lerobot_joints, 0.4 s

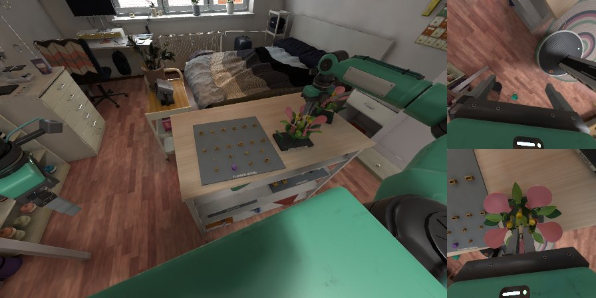R joints 100 81 -98 90 92 -91 17, 531 -592 1037, 0 1 -100, -14 -99 -1, 10. L joints 98 66 -81 133 -77 100 -168, 411 284 1104, -1 1 -100, -83 -55 0, 110. Torso joints 659. Base. Camera 136 -20 1449, 60 -24 -76, -36 -93 1
{"right_j1.pos": 99.8, "right_j2.pos": 80.9, "right_j3.pos": -97.7, "right_j4.pos": 90.4, "right_j5.pos": 92.2, "right_j6.pos": -91.4, "right_j7.pos": 17.5, "right_grip.pos": 9, "left_j1.pos": 98.4, "left_j2.pos": 66.0, "left_j3.pos": -81.2, "left_j4.pos": 133.1, "left_j5.pos": -76.5, "left_j6.pos": 100.1, "left_j7.pos": -167.9, "left_grip.pos": 100, "t1.pos": 658.9, "forward.pos": 0.0, "left.pos": 0.0, "turn_left.pos": 0.0}

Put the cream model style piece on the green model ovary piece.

{"right_j1.pos": 99.7, "right_j2.pos": 81.5, "right_j3.pos": -97.8, "right_j4.pos": 91.3, "right_j5.pos": 91.6, "right_j6.pos": -90.5, "right_j7.pos": 17.8, "right_grip.pos": 0, "left_j1.pos": 98.4, "left_j2.pos": 66.0, "left_j3.pos": -81.2, "left_j4.pos": 133.1, "left_j5.pos": -76.6, "left_j6.pos": 100.0, "left_j7.pos": -167.9, "left_grip.pos": 100, "t1.pos": 659.0, "forward.pos": 0.0, "left.pos": 0.0, "turn_left.pos": 0.0}
